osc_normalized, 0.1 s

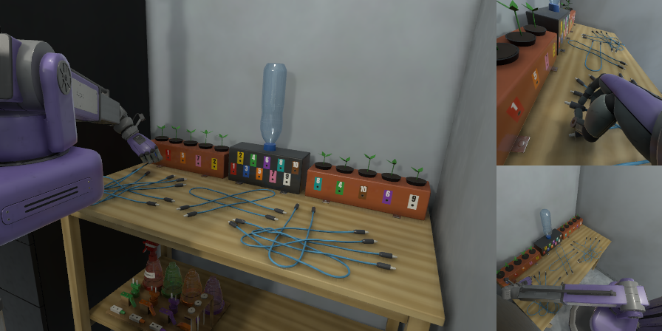R 709 217 51, 40 -10 -91, -30 -95 -3, 0, tips 17 36 106, 19 56 103, 7 32 77, -8 29 70, -17 30 60. Base. Camera -312 -573 444, 89 35 -30, 38 -92 5

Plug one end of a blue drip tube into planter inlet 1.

[0.028, 0.028, -0.007, 0.007, 0.009, 0.091, 1.00, 0.000, 0.000, 0.000, 0.000, 0.000, 0.000, -0.001, -0.002, -0.008, 0.000, 0.001, -0.007, 0.000, 0.000, 0.000, 0.000, 0.000, 0.000]
